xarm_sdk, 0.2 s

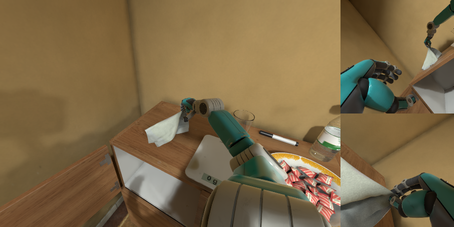R 296 -546 903, 38 -29 -88, 77 -43 48, 0, tips 9 31 79, 13 38 82, 3 39 82, -8 35 81, -18 36 72. L 290 -9 860, 8 -82 -56, -26 52 -81, 34, tips 10 -9 82, 14 -53 83, 2 -53 83, -8 -54 80, -18 -55 72. Head -60 33. Camera 90 -79 1224, 42 -73 -55, -87 -50 0
right.set_servo_cartesian([296.4, -546.3, 902.9, 151.5, 3.4, 58.9])
right.set_gripper_position(0)
right.move_thumb(9.0, 30.9, 79.3)
right.move_index(12.9, 38.4, 82.3)
right.move_middle(2.7, 39.1, 81.6)
right.move_ring(-8.0, 35.1, 80.7)
right.move_little(-18.3, 35.7, 72.1)
left.set_servo_cartesian([289.9, -9.2, 860.1, -124.7, -10.0, -167.3])
left.set_gripper_position(460)
left.move_thumb(9.6, -8.9, 81.9)
left.move_index(14.0, -53.3, 82.6)
left.move_middle(2.4, -52.8, 82.8)
left.move_ring(-8.3, -53.7, 80.3)
left.move_little(-18.3, -54.9, 72.3)
head.move(-60.0, 33.0)

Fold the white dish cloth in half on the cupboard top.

right.set_servo_cartesian([288.1, -546.5, 903.5, 152.5, 4.7, 66.5])
right.move_thumb(11.9, 40.0, 74.9)
right.move_index(13.1, 29.6, 78.8)
right.move_middle(3.3, 37.6, 80.6)
right.move_ring(-8.0, 35.9, 80.7)
left.set_servo_cartesian([289.7, -9.1, 860.2, -124.7, -10.0, -167.3])
left.set_gripper_position(464)
left.move_thumb(9.7, -8.8, 81.9)
left.move_index(13.9, -52.9, 82.6)
left.move_middle(2.4, -53.1, 82.8)
left.move_ring(-8.2, -53.3, 80.3)
left.move_little(-18.3, -54.8, 72.3)
